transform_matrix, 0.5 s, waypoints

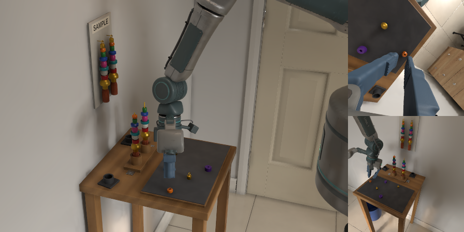R 531 265 872, -13 20 -97, -53 81 24, 20. Base. Camera -44 1178 1609, 47 -76 -45, -85 -53 1
matrix: -0.840 -0.528 -0.128 0.531 -0.543 0.815 0.203 0.265 -0.003 0.240 -0.971 0.872; gripper: 0.020
base: 0.000 0.000 0.000

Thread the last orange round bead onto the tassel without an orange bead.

matrix: -0.840 -0.528 -0.127 0.520 -0.543 0.814 0.207 0.277 -0.006 0.243 -0.970 0.820
